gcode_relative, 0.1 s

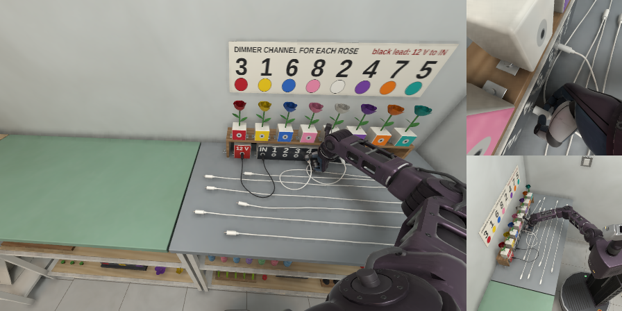R 486 -515 23, 66 33 -67, -33 -68 -66, 0, tips 16 29 89, 15 47 91, 5 37 53, -9 36 47, -19 35 43. Base. Camera 126 -36 542, 67 -29 -68, -39 -92 0

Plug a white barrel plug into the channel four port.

G91 G1 X2.1 Y-0.7 Z0.0 A0.0 B0.0 C0.0 S0.0
